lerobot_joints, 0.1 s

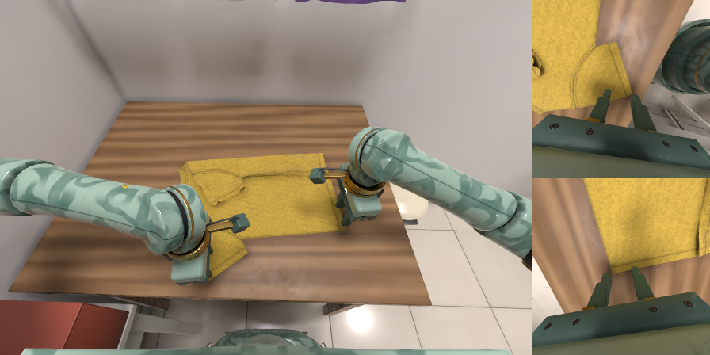R joints 54 41 -58 120 106 -131 18, 412 -181 84, 0 -1 -100, 100 9 0, 36. L joints 80 38 -98 139 97 -107 52, 298 122 88, 0 -1 -100, -100 -9 0, 36. Torso joints 257. Base. Head 0 54. Camera 173 0 561, 58 0 -81, 0 -100 0
{"right_j1.pos": 53.6, "right_j2.pos": 40.8, "right_j3.pos": -58.1, "right_j4.pos": 120.1, "right_j5.pos": 106.0, "right_j6.pos": -131.1, "right_j7.pos": 17.8, "right_grip.pos": 33, "left_j1.pos": 80.1, "left_j2.pos": 37.8, "left_j3.pos": -98.5, "left_j4.pos": 138.6, "left_j5.pos": 97.2, "left_j6.pos": -107.3, "left_j7.pos": 51.7, "left_grip.pos": 33, "t1.pos": 257.0, "forward.pos": 0.0, "left.pos": 0.0, "turn_left.pos": 0.0, "pan.pos": 0.1, "tilt.pos": 54.5}

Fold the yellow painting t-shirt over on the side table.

{"right_j1.pos": 51.4, "right_j2.pos": 40.4, "right_j3.pos": -57.2, "right_j4.pos": 119.2, "right_j5.pos": 103.4, "right_j6.pos": -130.2, "right_j7.pos": 15.8, "right_grip.pos": 33, "left_j1.pos": 78.1, "left_j2.pos": 39.2, "left_j3.pos": -98.9, "left_j4.pos": 138.0, "left_j5.pos": 94.5, "left_j6.pos": -106.4, "left_j7.pos": 49.8, "left_grip.pos": 33, "t1.pos": 256.5, "forward.pos": -0.1, "left.pos": 0.0, "turn_left.pos": 0.0, "pan.pos": 0.1, "tilt.pos": 54.5}
